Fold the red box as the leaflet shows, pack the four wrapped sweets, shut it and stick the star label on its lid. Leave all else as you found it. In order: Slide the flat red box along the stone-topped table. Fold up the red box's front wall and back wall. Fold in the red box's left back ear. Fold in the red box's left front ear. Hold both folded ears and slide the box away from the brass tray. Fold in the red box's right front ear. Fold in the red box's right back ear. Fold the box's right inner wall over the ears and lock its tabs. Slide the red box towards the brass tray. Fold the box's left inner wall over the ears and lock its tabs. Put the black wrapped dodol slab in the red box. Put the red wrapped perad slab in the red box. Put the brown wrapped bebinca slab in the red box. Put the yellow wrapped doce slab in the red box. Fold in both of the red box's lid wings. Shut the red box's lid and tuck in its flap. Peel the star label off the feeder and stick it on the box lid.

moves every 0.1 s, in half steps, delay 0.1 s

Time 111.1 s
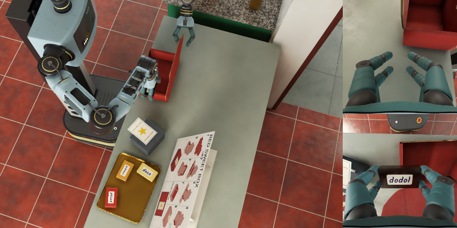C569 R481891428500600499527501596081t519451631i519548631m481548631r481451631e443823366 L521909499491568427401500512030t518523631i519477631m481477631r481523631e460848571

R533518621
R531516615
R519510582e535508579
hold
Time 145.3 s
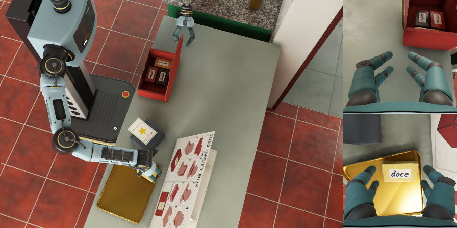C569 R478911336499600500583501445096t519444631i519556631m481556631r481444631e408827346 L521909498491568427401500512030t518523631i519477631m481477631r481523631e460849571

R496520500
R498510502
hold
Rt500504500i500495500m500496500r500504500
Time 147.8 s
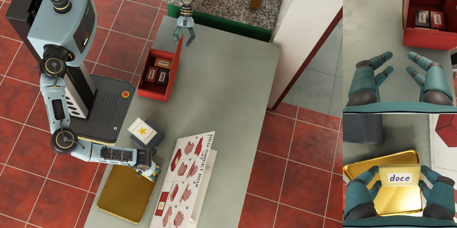C569 R478907336500600500584500446081t519451631i519548631m481549631r481452631e407826346 L521909498491568427401500512030t518523631i519477631m481477631r481523631e460849571

R497396532500490500500
R498420559500490500500
R497444583500490500500
R498470609502490500500e506490499
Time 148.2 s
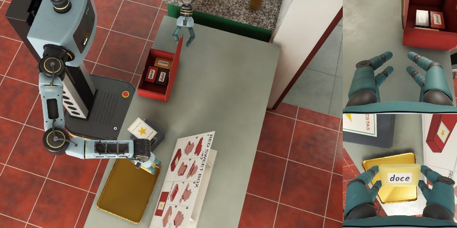C569 R478891342500600499587499450081t519451631i519548631m481549631r481452631e403821344 L520909498491568427401500512030t518523631i519477631m481477631r481523631e460849571

R497486625502490502500
R497494635502490502500
R495498639500490500500
R495500641500490500500
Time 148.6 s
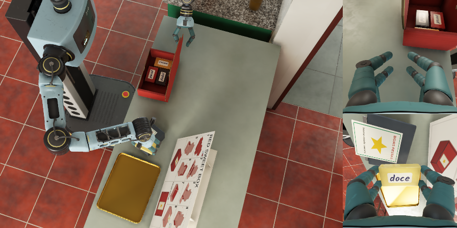C569 R478888363500600499590500456081t519451631i519548631m481549631r481452631e404820344 L521909498491568427401500512030t518523631i519477631m481477631r481523631e460849571

R495500641502490500500
R495500641502490500500e560514518
R495498639502490500500e569510523
R495500639502490500500
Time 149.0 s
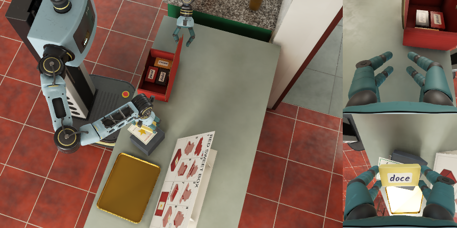C569 R478889384500600499592499460081t519451631i519548631m481549631r481452631e412823346 L521909498491568427401500512030t518523631i519477631m481477631r481523631e460849571

R497500637502490502500
R503506635502490500500
R510510630502490500500
R520518625502490500500
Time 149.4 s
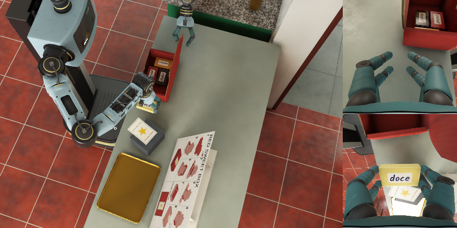C569 R478889407500600499594500466081t519451631i519548631m481549631r481452631e425826352 L521909498491568427401500512030t518523631i519477631m481477631r481523631e460849571

R525522620502490500500
R531526619502488500500e584524585
R530524611502490498500e574520587
R521518580500492498500e551510563
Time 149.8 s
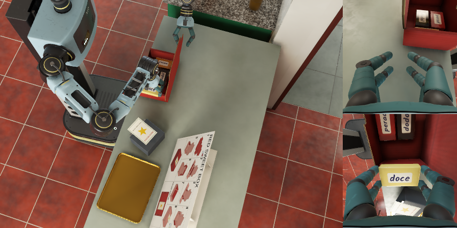C569 R483893431499600500596501472081t519451631i519548631m481549631r481452631e440830365 L521909499491568427401500512030t518523631i519477631m481477631r481523631e460849571

hold
hold
hold
R498498496502500500500
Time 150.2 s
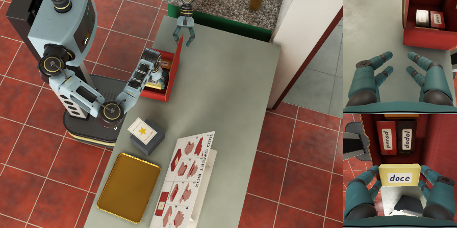C569 R485895439500600499597500475081t519451631i519548631m481549631r481452631e447832373 L521909499491568427401500512030t518523631i519477631m481477631r481523631e460849571

hold
hold
R502530498
R506562497
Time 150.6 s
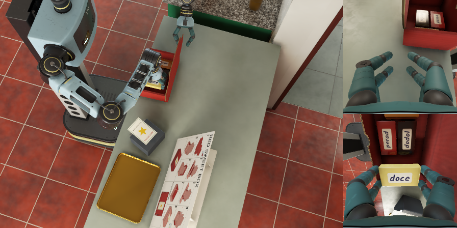C569 R485895439500600500597500475081t519451631i519548631m481549631r481452631e447832373 L521909499491568427401500512030t518523631i519477631m481477631r481523631e460849571

R504590498
R502598498
R498584498
R498562498t500505500i500493500m500493500r500507500
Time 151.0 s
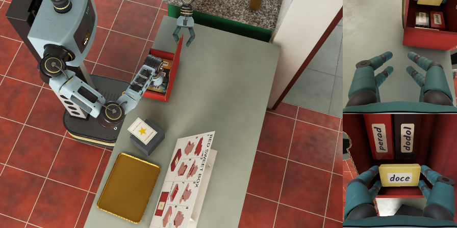C569 R486908438499600500597501475081t519451631i519548631m481549631r481452631e446837375 L521909499491568427401500512030t518523631i519477631m481477631r481523631e460849571

R498534498t500502500i500498500m500498500r500502500
R498516498t500499500i500501500m500501500r500499500
Rt500496500i500503500m500503500r500497500
Rt500496500i500504500m500504500r500496500
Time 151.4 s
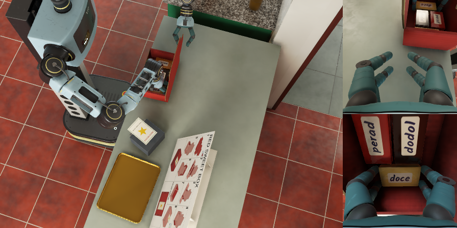C569 R486916438500600500597500475083t519450631i519550631m481550631r481451631e446841376 L521909499491568427401500512030t518523631i519477631m481477631r481523631e460849571

hold
Ri500503500
Rt500499500r500498500
Rt500499500m500501500
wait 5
R496498496
hold
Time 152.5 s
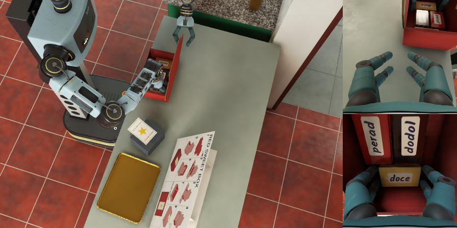C569 R486916438500600500597500475091t519446631i519554631m481554631r481446631e446841376 L521909499491568427401500512030t518523631i519477631m481477631r481523631e460849571

hold
hold
hold
R498496498e504492504 L498494498
R498486498e504482502 L498484498e502486496
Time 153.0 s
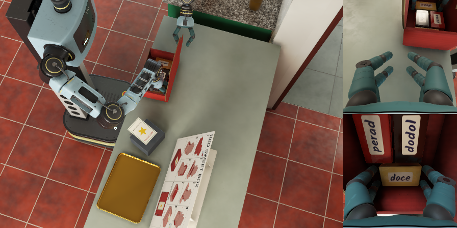C569 R486916438500600500597500475091t519446631i519554631m481554631r481446631e445841376 L521909499491568427401500512030t518523631i519477631m481477631r481523631e460849571

R498472500e502468502 L498470498e502472496
R498454500e502456502 L498454500e502458498
R498440498e502448500 L496440498e502448500
R498438498e502444500 L496436498e502446500
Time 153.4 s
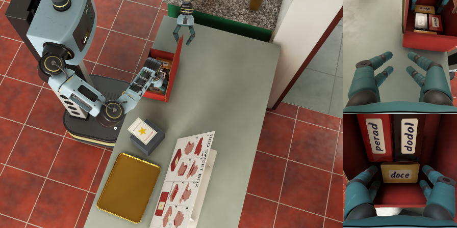C569 R486912438500600500597500475091t519446631i519554631m481554631r481446631e446836376 L521905499491568427401500512030t518523631i519477631m481477631r481523631e460845571

R498438498e500444500 L498438498e502446500
R498444498e500446502 L498444500e502448498
R498446498e500448502 L498446500e502448498
R498446498e500448502 L498444498e502448498
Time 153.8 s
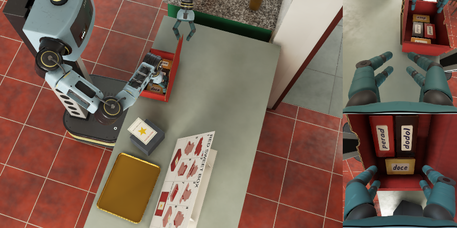C569 R486902438500600500597500475091t519446631i519554631m481554631r481446631e446827376 L521894499491568427401500512030t518523631i519477631m481477631r481523631e460835572

R498448498e500448502 L498446498e502448498
R498446498e500448502 L498444498e502448498
R498446498e500448502 L498446498e502448496
R498448500e500446502 L498448498e502448496
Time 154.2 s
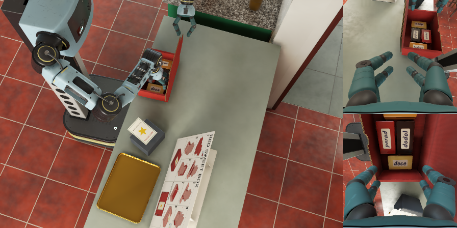C569 R486894438500600500597500475091t519446631i519554631m481554631r481446631e446818376 L521886499491568427401500512030t518523631i519477631m481477631r481523631e460826572

R498456500e500448504 L498456498e503450494
R498468498e500460504 L496468498e503462494
hold
hold
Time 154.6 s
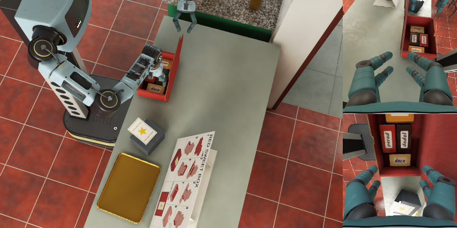C569 R486885438500600500597500475091t519446631i519554631m481554631r481446631e446809376 L521877499491568427401500512030t518523631i519477631m481477631r481523631e460818571

hold
hold
R485498451519502494500t500509500i500490500m500491500r500509500 L495500511500498500500
R474498404539506488500t500511500i500488500m500488500r500511500 L492502519
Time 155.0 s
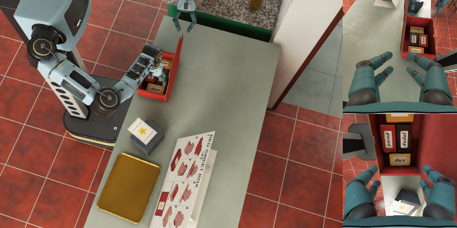C569 R486884438500600500597500475091t519447631i519554631m481554631r481446631e446808376 L521877499491568427401500512030t518523631i519477631m481477631r481523631e460817571

R469492365554508482500t500511500i500488500r500511500 L492500517
R474486352560510479500t500511500i500488500m500489500r500511500 L493498507502498498500
R490476354562510479500t500511500i500488500m500489500r500511500
R512470366564512479500t500512500i500488500m500488500r500511500
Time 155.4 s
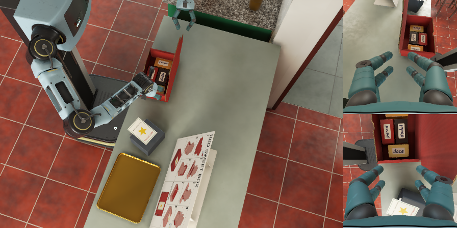C569 R482883420508596526596500471067t519459631i519541631m481542631r481457631e425806356 L520877501492568427401500511030t518523631i519477631m481477631r481523631e458816573

R554472402568512477500t500512500i500488500m500488500r500512500
R588478440568514475500t500511500i500489500m500488500r500512500
R579486471552510478500t500506500i500495500m500495500r500505500
R547492489t500504500i500495500m500494500r500506500
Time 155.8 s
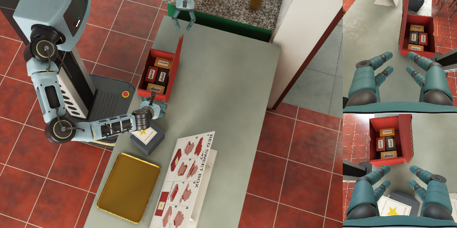C569 R488879403521578559594501465039t519473631i519528631m481529631r481470632e410804349 L520877501493569428401500511030t518523631i519477631m481477631r481523631e458816573

Rt500503499i500496499m500495499r500505499
Rt500507498i500491497m500490497r500510497
Rt500500499i500499500m500498500r500502500
R498498502500502500500t500498500 L496498500
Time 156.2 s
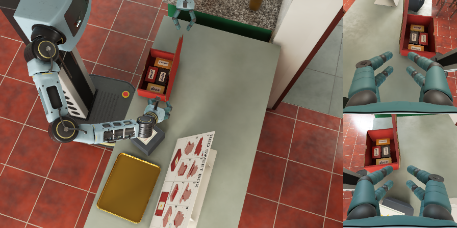C569 R495878401527568568593500463025t519480630i519521630m481521630r481479630e411808351 L520877501493569428401500511030t518523631i519477631m481477631r481523631e458816573

Rt500497501m500503501
hold
hold
hold
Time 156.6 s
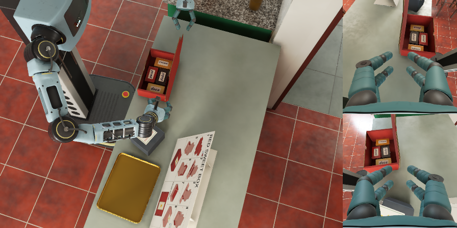C569 R495878402528568568593500462030t519477631i519523631m481523631r481477631e411808351 L520878501492569428401500511030t518523631i519477631m481477631r481523631e458816573

hold
R496498502 L498498500
Re506494499
hold
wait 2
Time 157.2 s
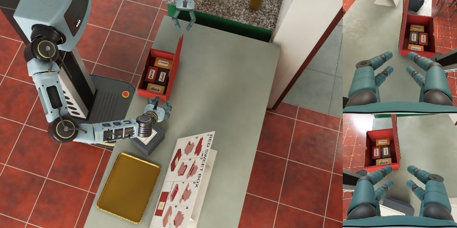C569 R495878402528568568593500462030t519477631i519523631m481523631r481477631e411807351 L520877501492569428401500511030t518523631i519477631m481477631r481523631e458816573

hold
R502508520 L496506480
R508516539 L493516458
R514522555 L492522443500502500500
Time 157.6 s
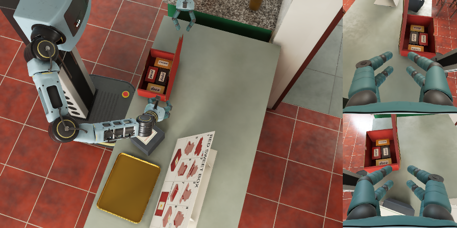C569 R495878402528568568593500462030t519477631i519523631m481523631r481477631e412807351 L520878501493569428401500511030t518523631i519477631m481477631r481523631e458816573

R516522555t500505500i500495500m500495500r500506500 L492522441t500496500i500504500m500504500r500495500
R513514547500502500500 L491516453
R508506533t500505500i500495500r500506500 L490508467t500496500i500504500m500504500
R502500520t500505500i500495500m500495500r500506500 L492502481t500496500i500504500m500504500r500495500
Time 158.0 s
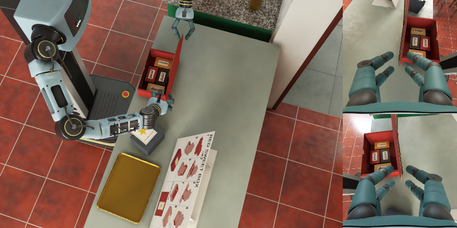C569 R498882412528568568592500462022t519481631i519519631m481519631r481481631e416810354 L519882490492569428401500511024t518520631i519480631m481480631r481519631e460820568

Rt500505500i500495500m500495500r500506500 Lt500496500i500504500m500504500r500495500
Rt500505500i500495500m500495500r500506500 Lt500496500i500504500m500504500r500495500
Rt500505500i500495500m500495500r500506500 L498498500t500496500i500504500m500504500r500495500
Rt500505500i500495500m500495500r500506500 Lt500496500i500504500m500504500r500495500
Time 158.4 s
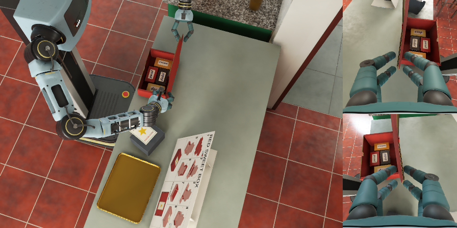C569 R498882414528568567592500461011t519487631i519514631m481514631r481488631e417811354 L518882489492569428401500511015t518516631i519484631m481484631r481514631e460821567

Rt500505500i500495500m500495500r500506500 Lt500496500i500504500m500504500r500495500
Rt500505500i500495500m500499500r500506500 Lt500496500i500504500m500504500r500495500
R494498501500502500500t500505500i500495500m500501500 L494498503500498500500t500496500i500504500m500504500r500495500
R485500506500516500500t500499500i500495500 L484500504500484500500t500496500i500504500m500504500r500495500
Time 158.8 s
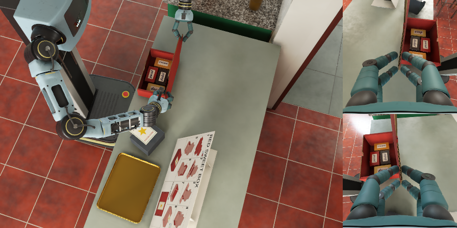C569 R498882414528568567592500461002t519491631i519509631m481511631r481493632e417811354 L518882489492569428401500511007t518511631i519488631m481488631r481509631e460821567

R473500511498530500500t500504498i500494497m500492497r500506497 L472500503500470500500t500496500i500499500m500499500
R466500516498542500500t500510495i500485492m500482492r500515492 L462500502500458500500t500498499i500503499m500504498r500496498
R464500520500546500500t500516492i500477487m500474487r500522486 L458500499500454500500t500492496i500512494m500515493r500488493
R466500524502546500500t500517491i500476486m500474486r500523485 L459500494498454500500t500487493i500521489m500525487r500480488
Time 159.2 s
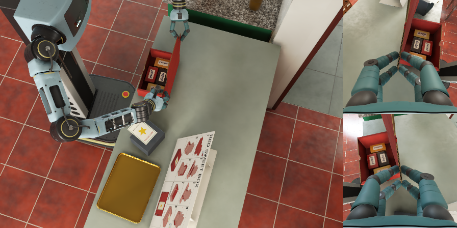C569 R495882415539569560584500446000t519493631i519507631m481511631r481497631e413808352 L514882489505569428400500494001t518509631i519491630m481488631r481504630e456819573

R467498530502542500500t500516491i500477486 L461500490498456500500t500486492i500522488m500528485r500479487
R470498537504542500500r500522486 L460498486498456500500i500520489
R474498541502544498500t500515492 L457498478498456500500m500526485
R481498544502546498500t500513493m500475486 L457500471498456500500t501488494i500520488m500525486
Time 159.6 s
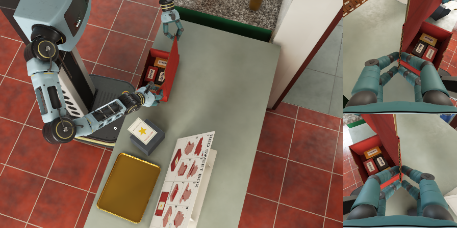C569 R490883418552569550570500429000t519495630i519508631m481510631r481497630e408807350 L510882489521569431404500471000t518506629i519493629m481490631r481503629e450815580

R485498544500548498500 L458500466496456500500i500521488m500525486
R489500543500548498500 L462500464498454498500t500491496e448562482
R489502543500548496500t500510495i500472485m500479488r500525484 L466502463498454498500i500525487m500522487
R489506543500548496500m500481489r500527483e482576558 L468506467500452496500m500518489r500476485
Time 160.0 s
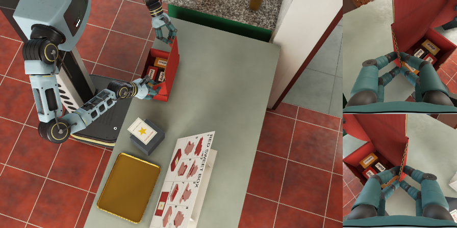C569 R487883425565569533544501410000t519498629i519512631m481505629r481494632e400819355 L502883485540569440417499444000t519503628i519488630m481498628r481506630e443819580

R486508540498546498500e485572562 L471508473500454496500m500515491
R477512533498538498500e484558554 L466514484502462498500
R469518526498526500500 L461520492502474498500
R462526518498514500500 L458528499502486500500
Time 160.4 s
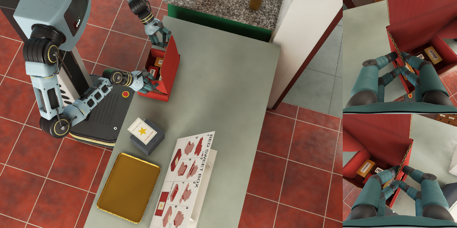C569 R484884430572568515520500402000t519496630i519512631m481503628r481494632e397831364 L498884481555568452434499424000t519505629i519489630m481497628r481507631e431831574

R461532514 L458532505
R465536510498494500500 L463536508502506500500
R469538507500486502500 L469538509502516500500
R474536501500476502500 L475536511502526500500
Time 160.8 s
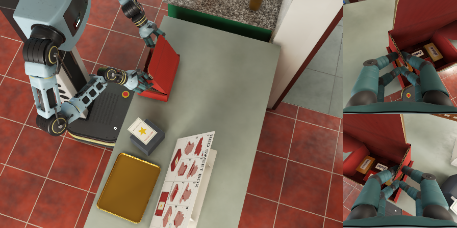C569 R478889432573567513518500402000t520495630i519510631m481504628r481494632e392834367 L492889482557568453437500423000t519506630i519491630m481497628r481507631e423834572

R479532496500468502500 L481534510502532502500
R485526492498464502500 L489526511502536502500
R491522491498462502500t499512494i501477488m500485492r500523487 L495522511502536502500
R497514486500458502500t499506497i500490496m500493497r500510495 L499514508502528502500t499487493i501524487
